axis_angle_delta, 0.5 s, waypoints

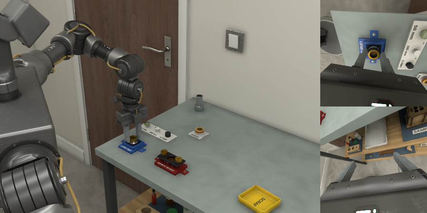R 468 -124 768, 47 57 -68, 54 -79 -29, 110. L 456 383 862, 0 0 -100, 97 25 0, 38. Base. Camera 74 -933 1699, 31 83 -46, 93 -36 -2

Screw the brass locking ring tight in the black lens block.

right position: 0.0 0.0 0.0
left position: 0.0 0.0 0.0; rotation: 0.00 0.00 1.00 66.5
base: 0.0 0.0 0.0
